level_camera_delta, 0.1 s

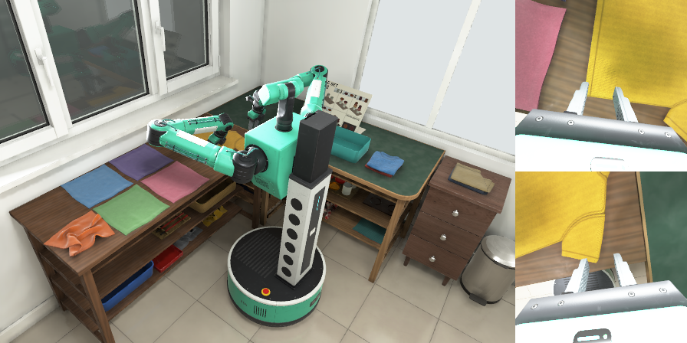R 29 1083 1899, -17 98 13, 64 1 77, 41. L -192 1106 1686, -35 91 21, 51 0 86, 41. Base. Camera 1963, 3 60 80, 100 -5 0

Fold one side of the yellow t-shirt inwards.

R490534478502489503498 L512521495502499503498 B500500500
